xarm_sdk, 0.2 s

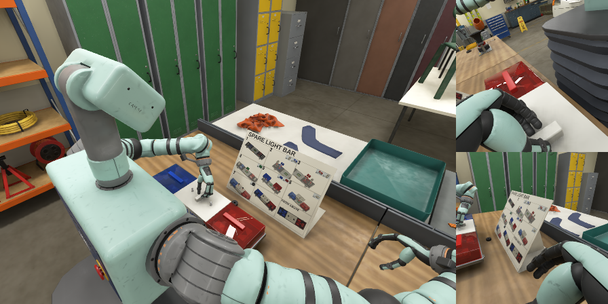R 440 -452 214, -45 54 -71, 76 64 0, 49, tips 12 8 105, 18 70 106, 3 70 105. L 326 148 116, -40 8 -91, 4 100 6, 15, tips 13 -24 106, 18 -52 104, 4 -52 103. Base. Camera -92 -409 806, 59 57 -57, 69 -72 -1
right.set_servo_cartesian([440.1, -452.3, 214.4, -179.9, -44.9, 130.1])
right.set_gripper_position(515)
right.move_thumb(12.4, 8.5, 104.6)
right.move_index(17.8, 69.9, 105.5)
right.move_middle(3.1, 69.8, 105.1)
left.set_servo_cartesian([326.1, 148.0, 115.7, 176.0, -23.6, 179.1])
left.set_gripper_position(155)
left.move_thumb(12.7, -24.5, 105.7)
left.move_index(18.0, -52.0, 103.9)
left.move_middle(4.1, -51.6, 102.9)
base.move(0.0, 0.0, 0.0)

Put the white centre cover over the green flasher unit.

right.set_servo_cartesian([439.8, -452.4, 214.5, -179.9, -44.8, 130.0])
right.set_gripper_position(518)
right.move_thumb(12.5, 8.5, 104.7)
right.move_index(17.8, 70.0, 105.5)
right.move_middle(3.2, 69.9, 105.0)
left.set_servo_cartesian([326.2, 147.6, 130.4, 176.0, -23.7, 179.1])
left.set_gripper_position(210)
left.move_thumb(12.8, -20.6, 105.7)
left.move_index(18.1, -56.0, 104.5)
left.move_middle(4.1, -55.6, 103.3)
base.move(0.0, -0.2, 0.0)
